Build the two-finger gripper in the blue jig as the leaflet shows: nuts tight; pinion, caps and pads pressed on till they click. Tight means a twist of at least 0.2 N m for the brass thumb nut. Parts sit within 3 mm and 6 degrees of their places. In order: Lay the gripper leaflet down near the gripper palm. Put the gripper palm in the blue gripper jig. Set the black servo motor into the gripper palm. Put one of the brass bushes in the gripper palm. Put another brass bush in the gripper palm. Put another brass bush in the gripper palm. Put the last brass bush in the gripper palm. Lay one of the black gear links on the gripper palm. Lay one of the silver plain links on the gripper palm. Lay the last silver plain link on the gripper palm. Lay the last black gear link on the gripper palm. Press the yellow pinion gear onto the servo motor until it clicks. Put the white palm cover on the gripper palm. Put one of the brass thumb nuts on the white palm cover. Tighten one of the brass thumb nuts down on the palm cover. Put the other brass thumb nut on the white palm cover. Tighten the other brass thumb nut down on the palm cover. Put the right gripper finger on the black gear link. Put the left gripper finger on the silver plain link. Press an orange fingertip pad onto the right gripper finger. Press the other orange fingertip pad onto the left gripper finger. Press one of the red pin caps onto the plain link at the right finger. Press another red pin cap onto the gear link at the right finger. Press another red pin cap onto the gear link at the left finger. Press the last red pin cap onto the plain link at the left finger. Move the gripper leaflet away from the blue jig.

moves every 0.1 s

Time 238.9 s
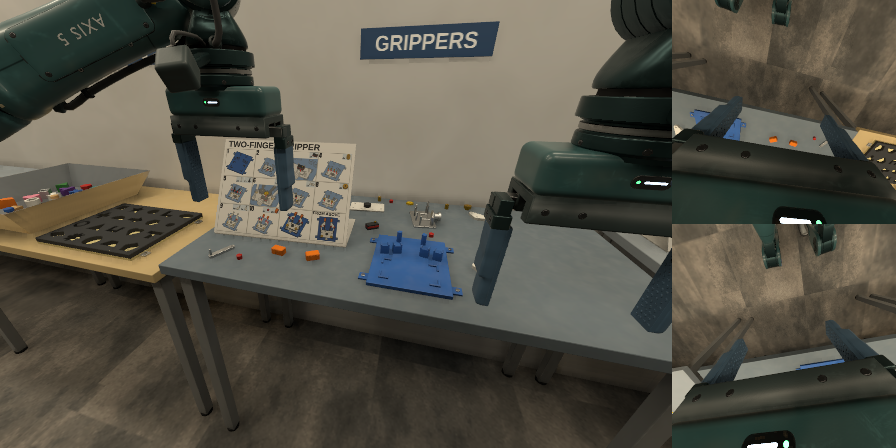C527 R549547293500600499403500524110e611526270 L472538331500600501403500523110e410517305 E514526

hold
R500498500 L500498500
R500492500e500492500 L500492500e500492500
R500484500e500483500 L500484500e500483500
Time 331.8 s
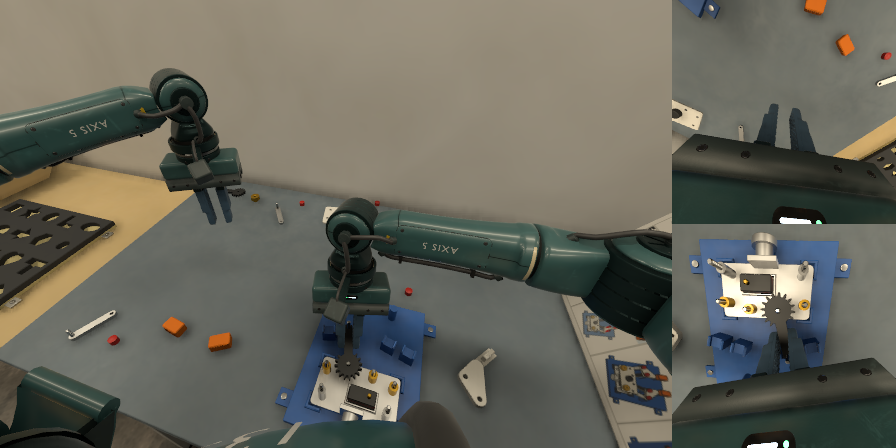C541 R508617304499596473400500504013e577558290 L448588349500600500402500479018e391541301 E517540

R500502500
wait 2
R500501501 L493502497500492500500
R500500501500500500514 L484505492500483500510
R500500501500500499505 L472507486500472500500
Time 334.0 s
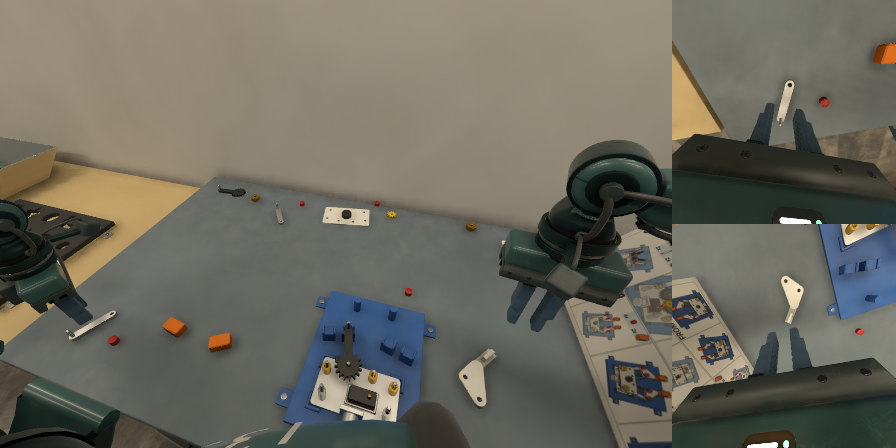C541 R571593300499599489412505547018e625543255 L386618318499600500574500433028e371546246 E517540

R559492496504511498500
R560492496504512499500
R558492497504512499500
R557492497503512499500
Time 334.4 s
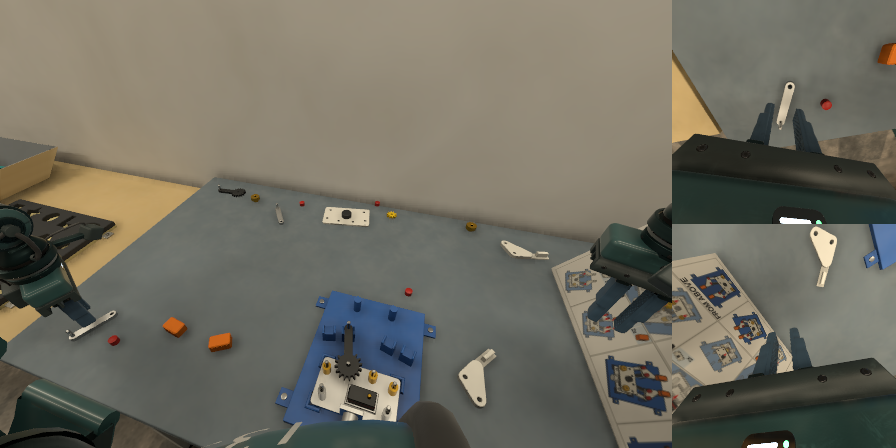C541 R596590298499600495422502562018e633543236 L386619318499600500574501432028e371546247 E517540

R552493496503510499500
R540495497503508499500
R526497498502506499500
R512498500
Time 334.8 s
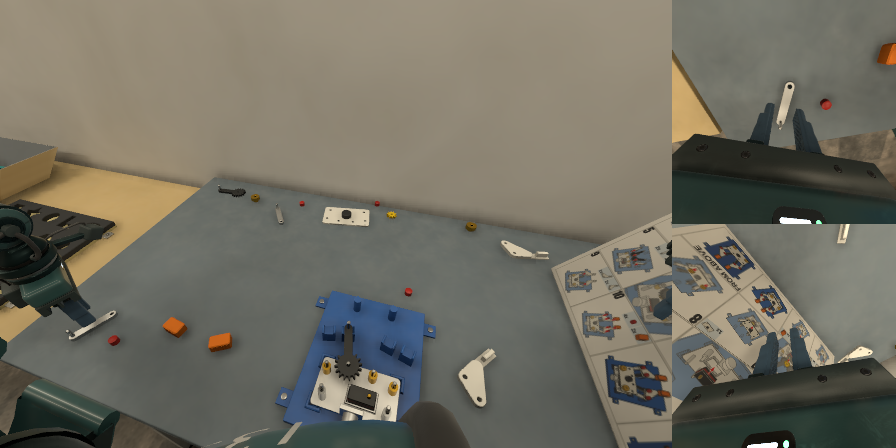C541 R614587297499600499430500571018e635543227 L386619318499600500574501432028e371546247 E517540

hold
R500500500
hold
L500501500
L501507499
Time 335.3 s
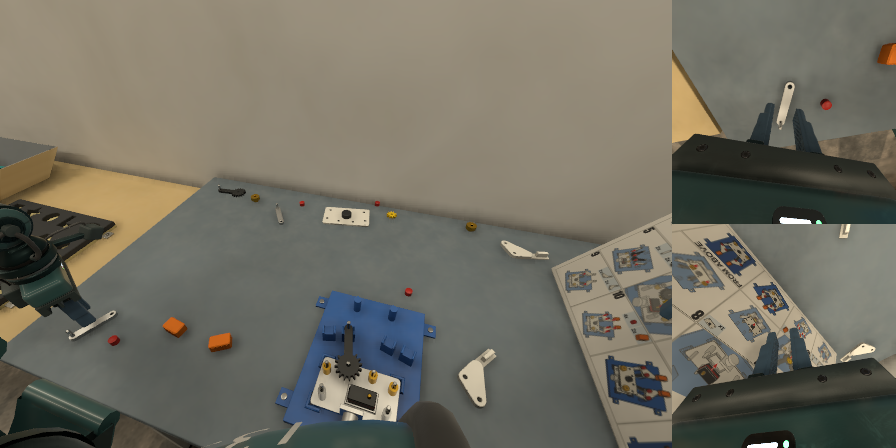C541 R615587297500600499430500572018e635543227 L387619318499600500574501432028e371546247 E517540

L501514498
L500517498e501503504
L500516499
L500510500
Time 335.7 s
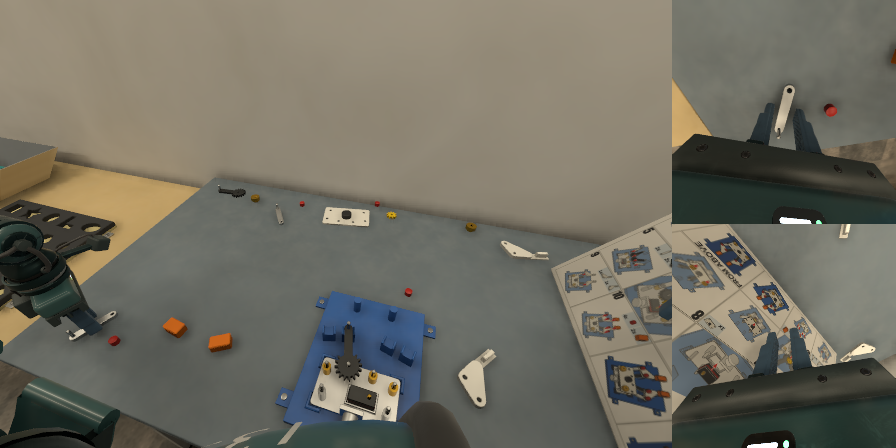C541 R615588297500600499430501572018e635543227 L387626317499600500574501432028e371547248 E517540

L500505500500500500472
hold
hold
hold
